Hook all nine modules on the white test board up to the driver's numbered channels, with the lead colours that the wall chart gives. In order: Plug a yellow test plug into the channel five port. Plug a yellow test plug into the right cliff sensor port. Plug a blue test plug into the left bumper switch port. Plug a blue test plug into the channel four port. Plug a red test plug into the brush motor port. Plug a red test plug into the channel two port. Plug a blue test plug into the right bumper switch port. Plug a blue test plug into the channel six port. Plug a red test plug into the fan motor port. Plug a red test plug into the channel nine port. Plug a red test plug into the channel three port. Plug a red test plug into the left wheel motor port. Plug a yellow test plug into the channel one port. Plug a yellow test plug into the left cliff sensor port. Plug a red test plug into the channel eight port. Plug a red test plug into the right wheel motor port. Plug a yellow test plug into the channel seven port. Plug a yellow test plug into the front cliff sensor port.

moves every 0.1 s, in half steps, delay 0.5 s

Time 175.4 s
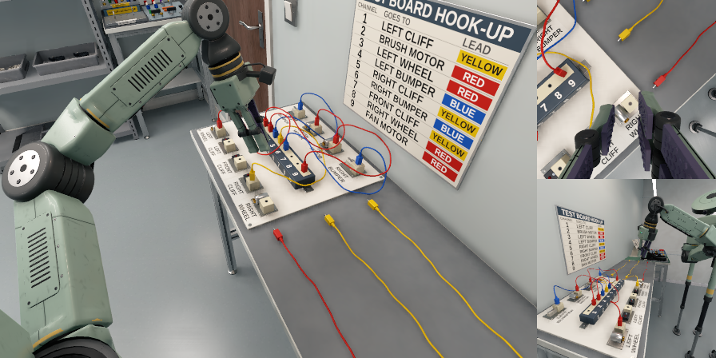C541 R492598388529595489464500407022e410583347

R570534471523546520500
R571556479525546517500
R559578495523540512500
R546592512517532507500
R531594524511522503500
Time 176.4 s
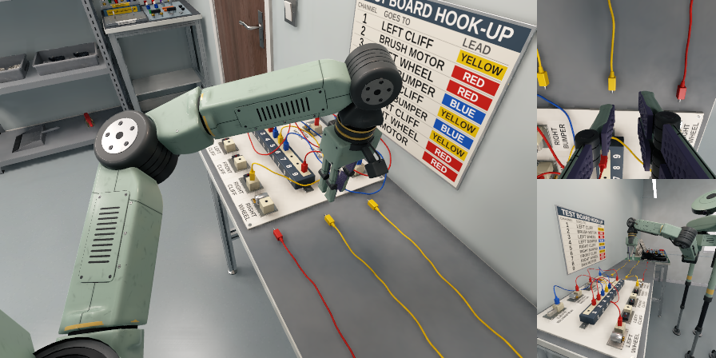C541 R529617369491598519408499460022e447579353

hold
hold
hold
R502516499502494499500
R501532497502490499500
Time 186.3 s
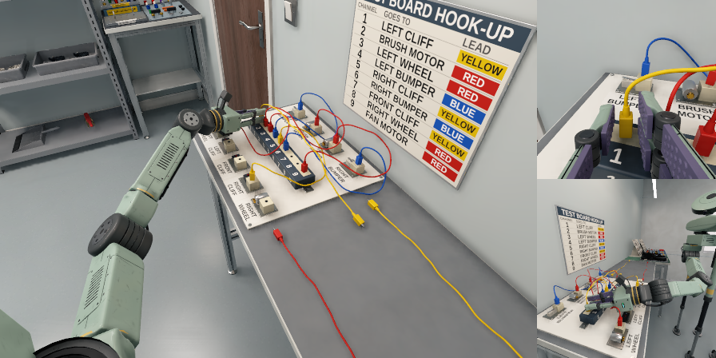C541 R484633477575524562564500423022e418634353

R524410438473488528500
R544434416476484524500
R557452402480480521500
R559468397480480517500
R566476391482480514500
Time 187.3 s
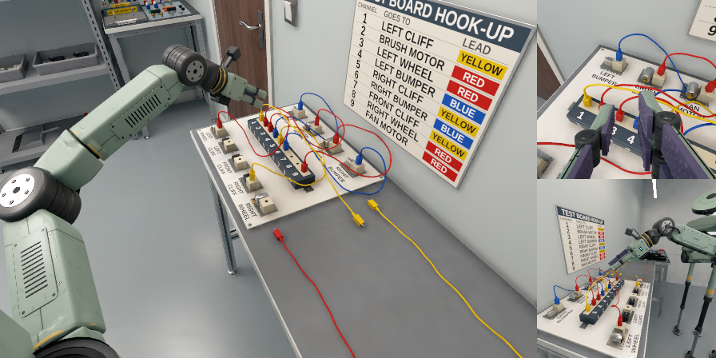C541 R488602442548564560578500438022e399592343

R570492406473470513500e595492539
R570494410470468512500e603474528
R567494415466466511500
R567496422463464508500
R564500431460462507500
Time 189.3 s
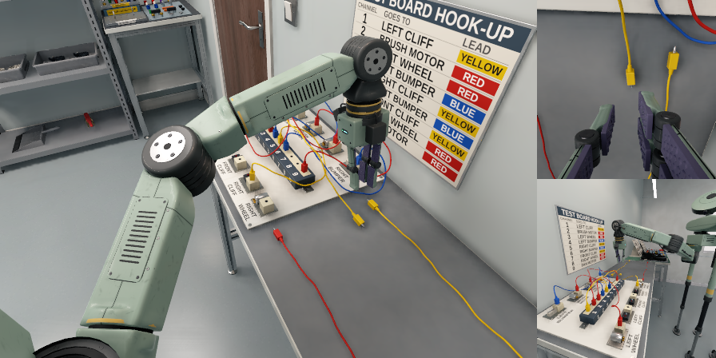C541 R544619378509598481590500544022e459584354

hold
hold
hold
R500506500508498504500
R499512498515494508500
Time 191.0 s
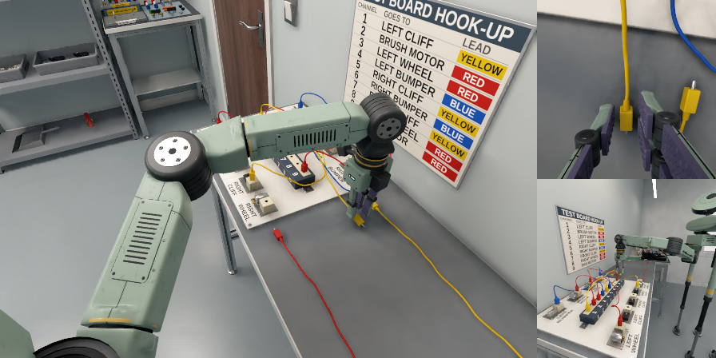C541 R544642379498600504585499552022e458589356

R500500500500500500478
hold
hold
hold
hold
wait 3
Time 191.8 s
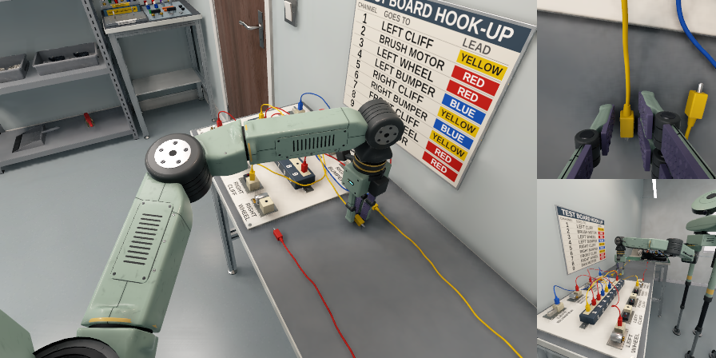C541 R544644379498600504585499552022e458589356

hold
hold
R500496500
R501482502500504500500
R503464501501508502500
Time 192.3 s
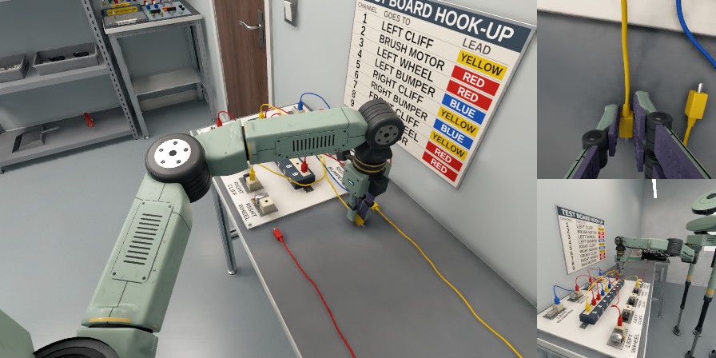C541 R544644379498600504585499552013e458589356

R503442503503516501500
R501424504504524501500
R497404509507536502500
R493394511509544503500
R488400514512550505500
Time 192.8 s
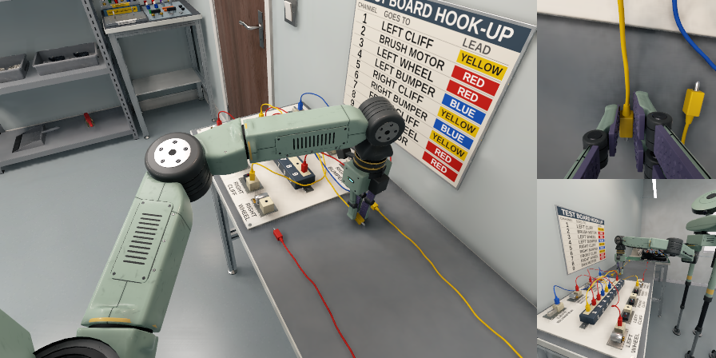C541 R544641379498600504586499551012e458589356

R482410516516554503500
R474424517517556501500
R468436519519556500500
R455446525520556498500
R445452530522554495500
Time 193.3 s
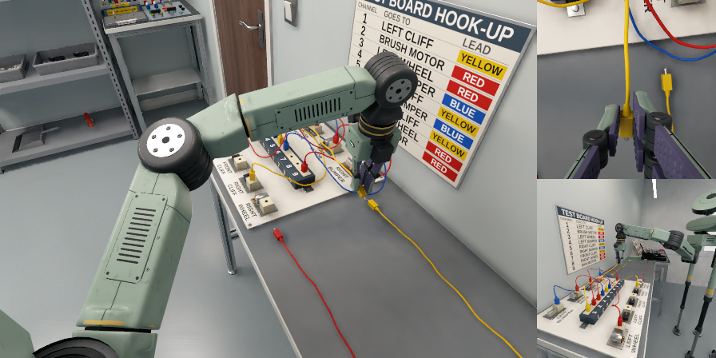C541 R543617381499599512598499519012e459577351

R432460537525548492500e397508500
R422466544526544489500e389536507
R411474550525540486500e380562507
R404480554526538483500e377568498
R399484558525534481500e377570485
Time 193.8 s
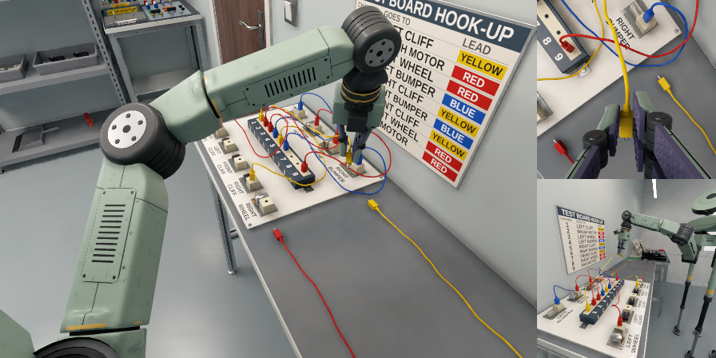C541 R534600387509596527595499470012e445571349

R396488561525532479500e377564470
R394492562524528477500
R392496562524526477500
R391498565522526476500
R389502567521526474500
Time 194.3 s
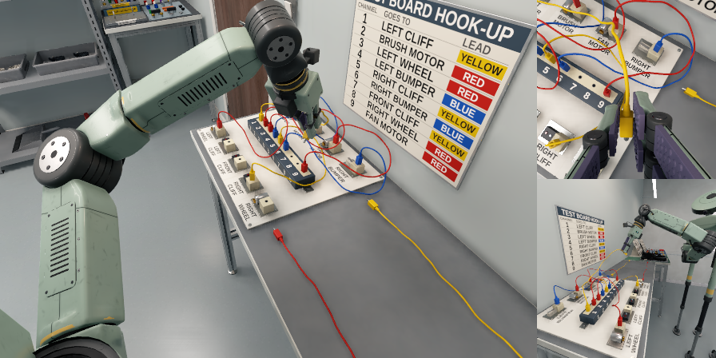C541 R511593400534584542578499438012e414584349

R390504569520524472500
R390508569520524472500
R394514570519522473500
R397522573518522471500
R409538578517518469500
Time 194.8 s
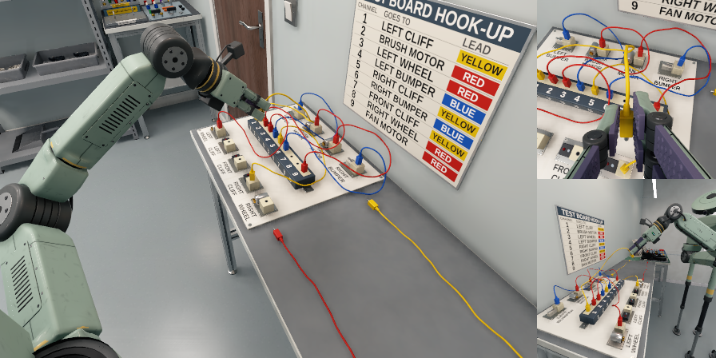C541 R486592414557568546563499422012e394601342

R426560576515514470500
R454594567513508475500
R483616552511502482500
R509620535505500490500
R526604521
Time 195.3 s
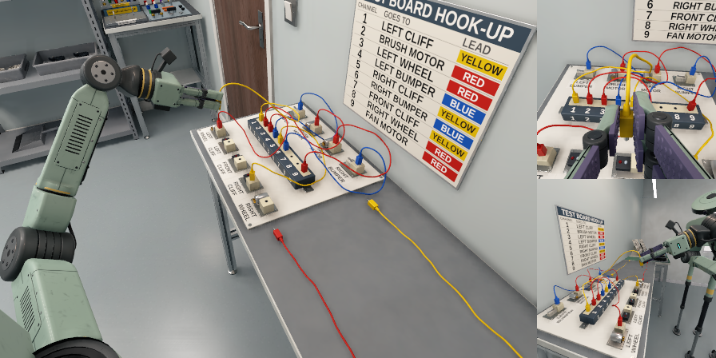C541 R456596434583540540544499410012e390626338

R539574517500500500500
R543546517
R541524516
R527510512
hold
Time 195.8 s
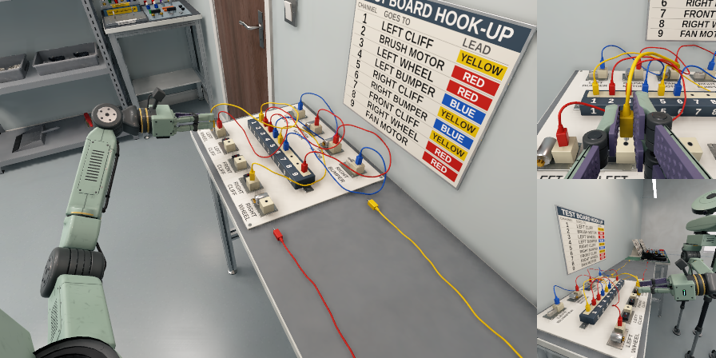C541 R451620446589524539540499408012e396640339

R504500501
R500500500
hold
hold
R499502498
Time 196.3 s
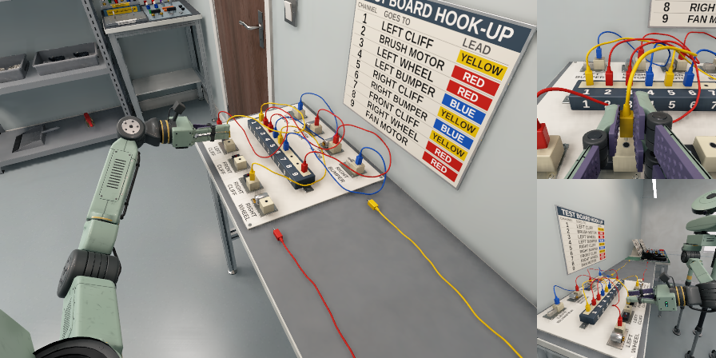C541 R460629450589524539540500408012e401645341

R499506498
R500510500
R500510500
R500512500
R500514500
R502520499
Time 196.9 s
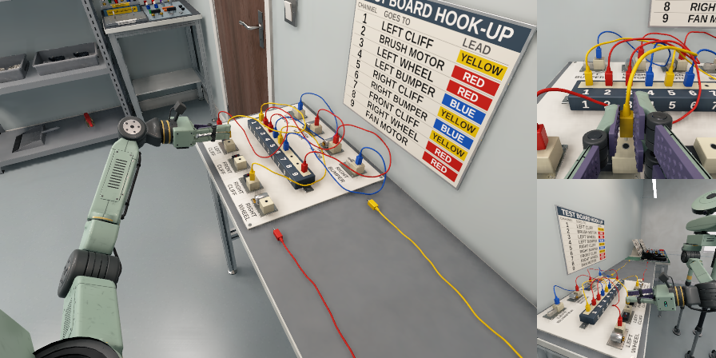C541 R460630450589524539540500408012e402646341

R502526499
R502530499
R503532501
R503530501
R504522501
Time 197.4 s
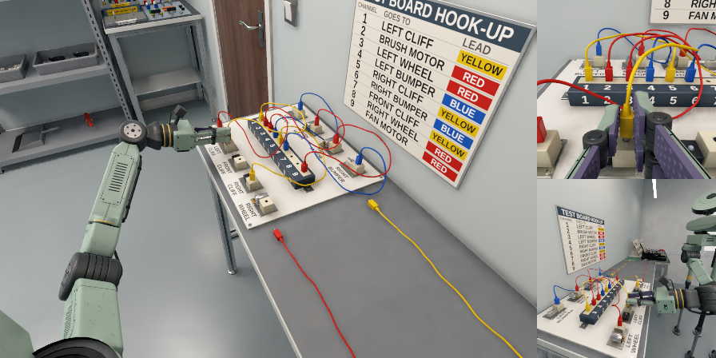C541 R460632450589523539540500408012e402647340

R504514501
R504506501
R503500501
R503498501
hold
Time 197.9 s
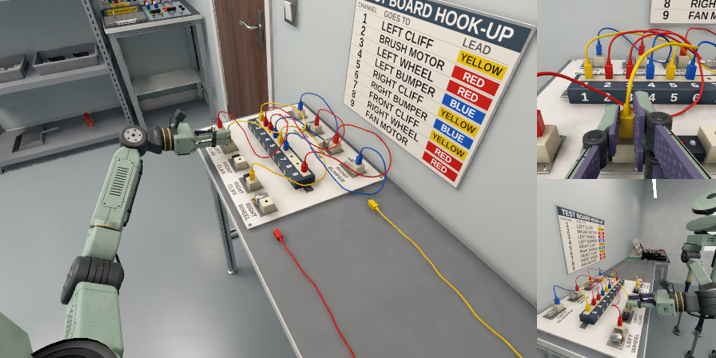C541 R460634449589521540540500409012e402649339

R502498499
hold
hold
R502498499500500500510
hold
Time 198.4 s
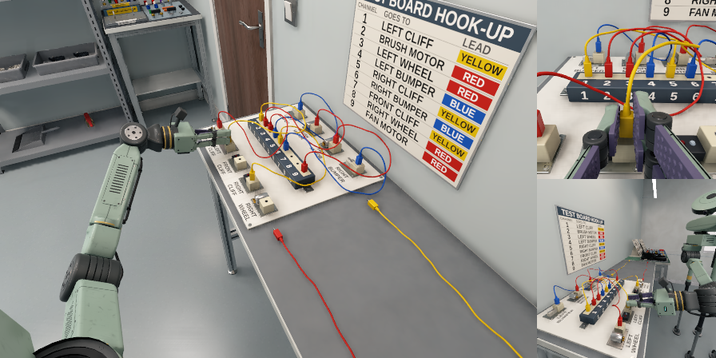C541 R460634450589524539540499408012e402648340

hold
hold
hold
hold
R489496497
R472492490
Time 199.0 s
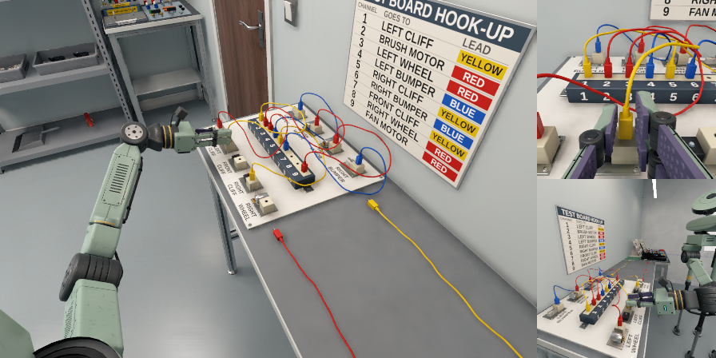C541 R460633449589524539540500408020e402648340

R452476482497500505500
R441454475495502510500
R446424475492504520500
R464404478488506529500
R491396465486512536500
R518408438487518538500
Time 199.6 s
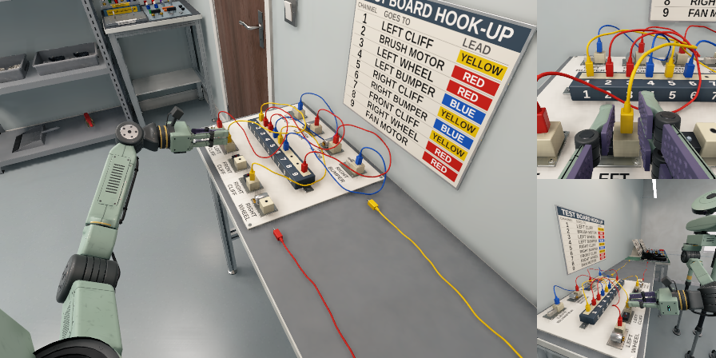C541 R457632448589524539540500408022e401647339

R539432414488524535500
R547452399491526532500
R554466388492528528500
R556478387495528525500
R558484387497530524500
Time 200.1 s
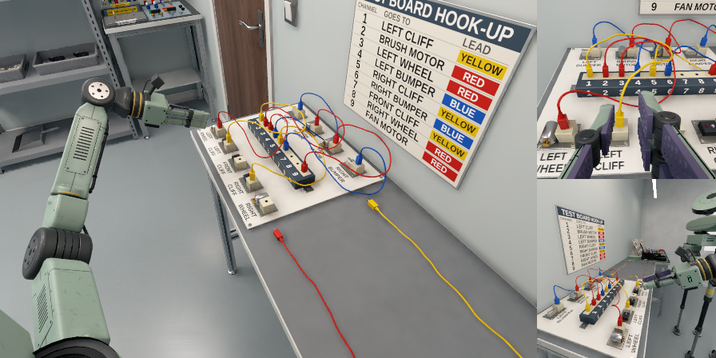C541 R448611440583547530535500406022e394628341

R558486387498534526500
R557488396498536528500e508452504
R558490401499538530500e509426501
R558492408502542533500e510400493
R555496417505542534500e521394493
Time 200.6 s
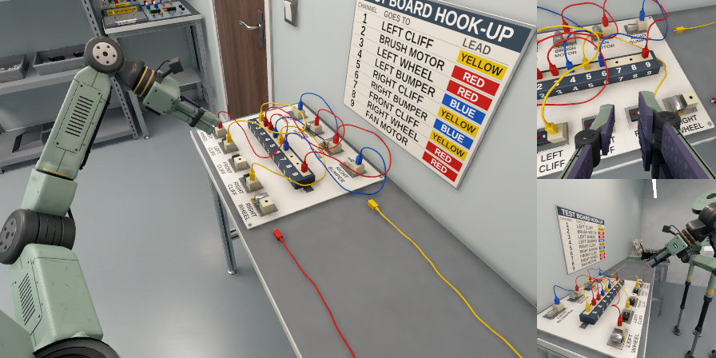C541 R462601410570571508510501401022e391613340

R552498426507544535500e534396495
R550500433512544536500e547414504
R546502441515544535500e554436510
R544504448517544534500
R543508452521546533500
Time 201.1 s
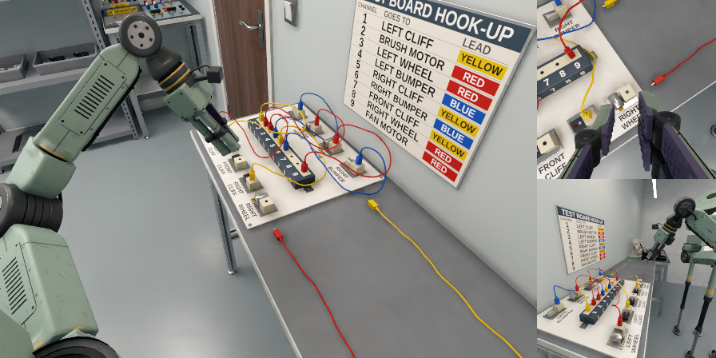C541 R475598388550586491481501402022e392599340

R542518455525546532500
R541534459526544529500
R539550464528544527500
R535570472526540523500
R529590484522534516500
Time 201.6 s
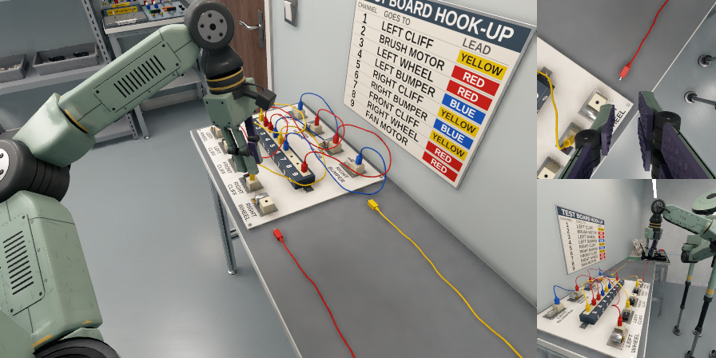C541 R488599372516598490445500417022e403579341

R520594496516526510500
R512586505510516505500
R506564506504508501500
R504548507502504499500
R502530506
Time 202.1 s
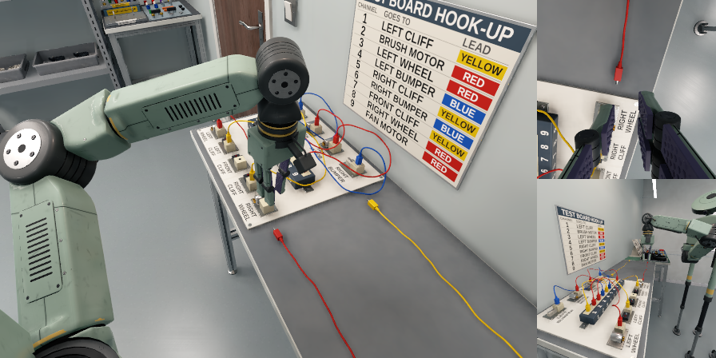C541 R497611363491599513418500443022e415573344

R501512502
hold
hold
R499516498500504500500
R501534497498506501500
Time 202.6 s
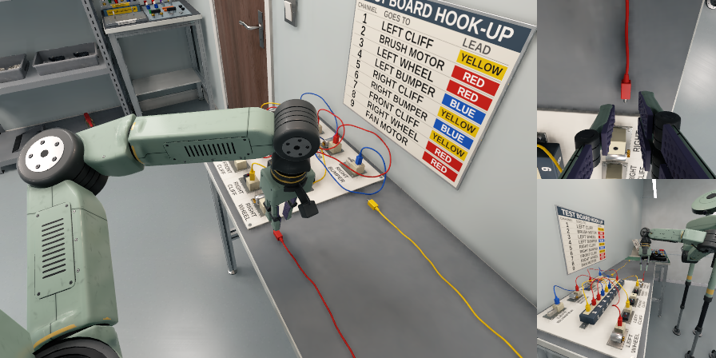C541 R500629364489597520412500453022e417580348

R501552497
R501556497499502498500
R499550498499502498500
R500536500
R500524500
R500514500
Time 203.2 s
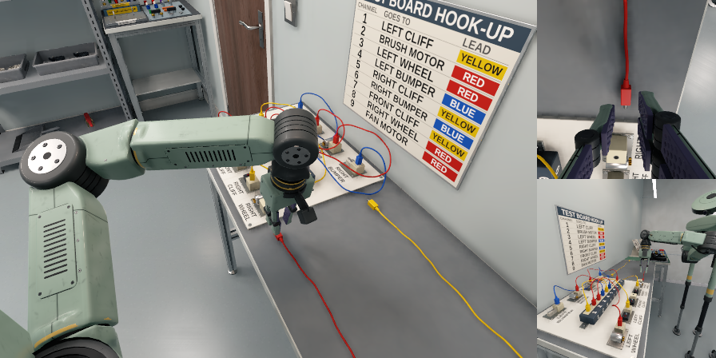C541 R500635364490598520411500455022e416583349

R500506500
hold
hold
hold
R500500500500500500478
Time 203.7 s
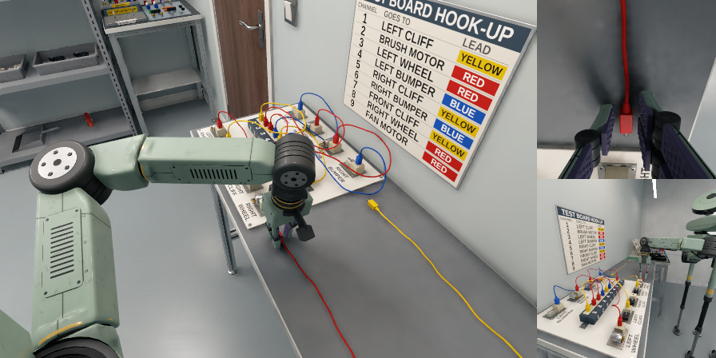C541 R500645364491598519410500456022e415588350

hold
hold
hold
hold
hold
hold
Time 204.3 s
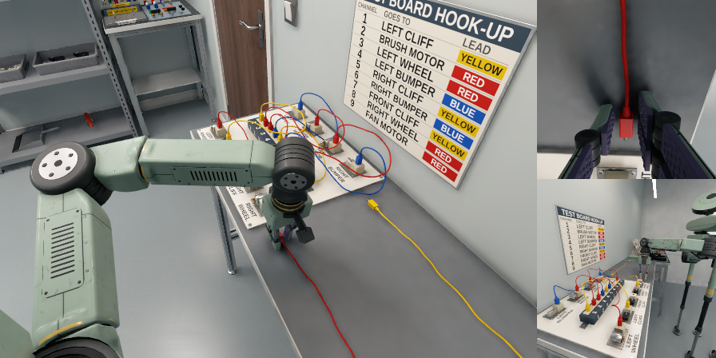C541 R500645364491598519410500456018e415588350

hold
R500490500
R501474502500496500500
R501450504497492499500
R504430505496488499500
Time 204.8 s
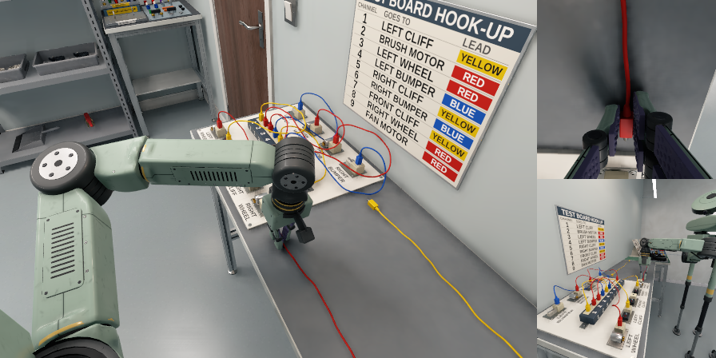C541 R500645364491598519410500456012e415588350

R505406509492480496500
R509388514489472493500
R511380522486464490500
R511390528483460487500
R510404539479456481500
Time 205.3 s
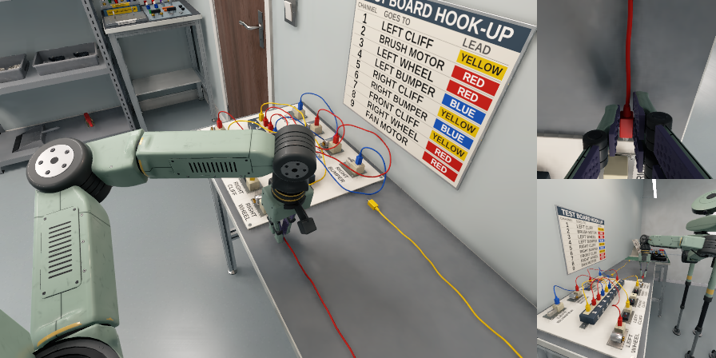C541 R500636365491598518412500452012e416584349

R507420548477456476500
R506436557478458469500
R504448564478462463500
R500460571476466457500
R497470577477470455500
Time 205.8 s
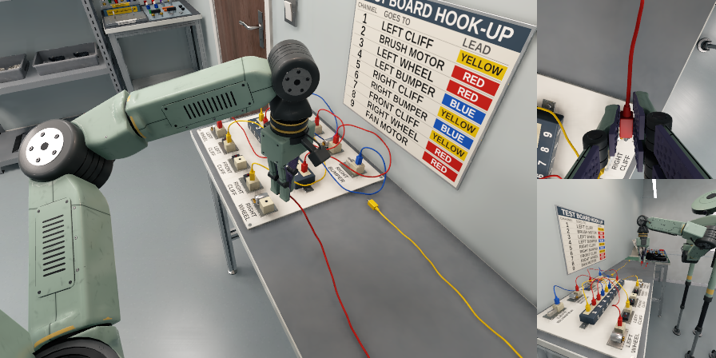C541 R503610369496600504429500430012e420575347

R495478582480472450500
R494486580481474447500
R490492581483476447500
R490498579485478446500
R492504578487478445500
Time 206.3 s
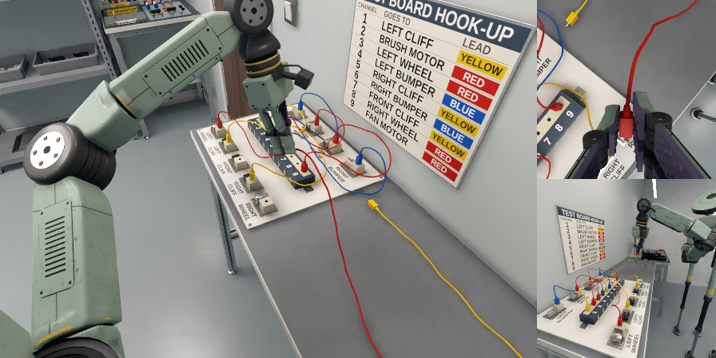C541 R503594387532593485459500409012e419580349

R489512577488480445500
R488526573490482444500
R488548567493484446500
R491580556495488451500
R493610538497494463500
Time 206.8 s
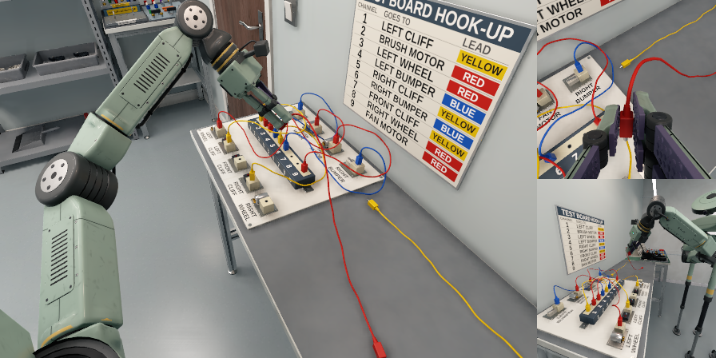C541 R501592407574565484478500402012e413598352

R502624520497498478500
R518616505499500490500e504574486
R535588497e508546491
R546560493
R544534494
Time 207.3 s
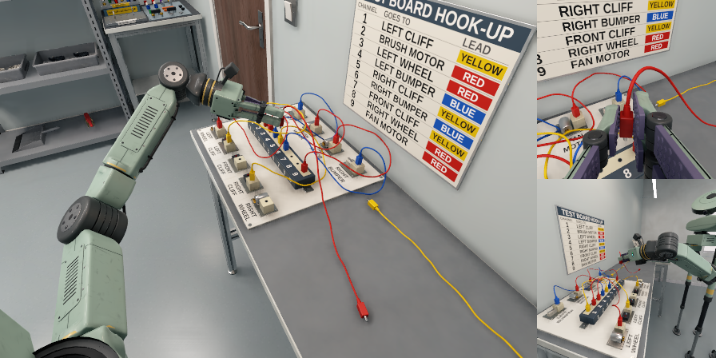C541 R499604422595529490489500401012e410620352

R534516495
R520506498
R510502499
hold
hold
